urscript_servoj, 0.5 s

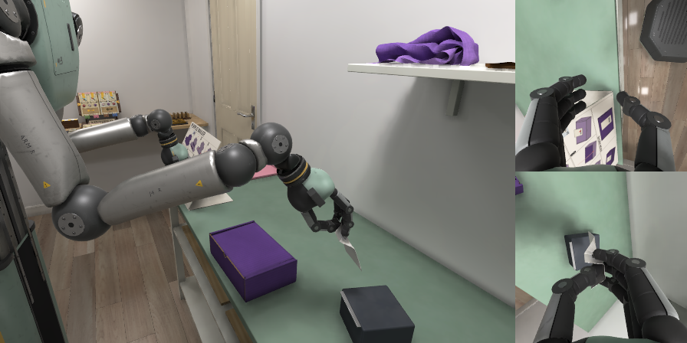R joints 13 6 14 100 -26 -74 19, 658 -347 253, 62 -8 -78, 78 -7 63, 0, tips 0 -6 144, 23 -2 144, 0 7 147, -23 -1 144. L joints -21 -8 11 127 -39 -89 24, 381 220 154, 28 -1 -96, -96 4 -28, 46, tips 0 33 144, 23 -31 147, 0 -31 147, -23 -31 147. Torso joints 937. Base. Camera 338 -844 591, 26 90 -36, 96 -28 -1
servoj([0.2297, 0.1111, 0.2382, 1.7400, -0.4507, -1.2841, 0.3368]) # right
rq_move(255) # right
set_thumb([0.000, -0.006, 0.144]) # right
set_index([0.023, -0.002, 0.144]) # right
set_middle([0.000, 0.007, 0.147]) # right
set_ring([-0.023, -0.001, 0.144]) # right
servoj([-0.3686, -0.1401, 0.1864, 2.2163, -0.6816, -1.5504, 0.4103]) # left
rq_move(162) # left
set_thumb([0.000, 0.033, 0.144]) # left
set_index([0.023, -0.031, 0.147]) # left
set_middle([0.000, -0.031, 0.147]) # left
set_ring([-0.023, -0.031, 0.147]) # left
set_torso([0.937])
set_base([0.000, 0.000, 0.0000])

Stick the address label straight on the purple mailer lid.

servoj([0.1512, 0.0313, 0.0395, 1.8752, -0.4542, -1.4146, 0.3570]) # right
set_thumb([0.000, 0.002, 0.140]) # right
set_middle([0.000, -0.005, 0.142]) # right
servoj([-0.3675, -0.1407, 0.1873, 2.2152, -0.6816, -1.5505, 0.4091]) # left
rq_move(160) # left
set_thumb([0.000, 0.033, 0.145]) # left
set_middle([0.000, -0.030, 0.147]) # left
set_base([0.000, 0.000, 0.0001])
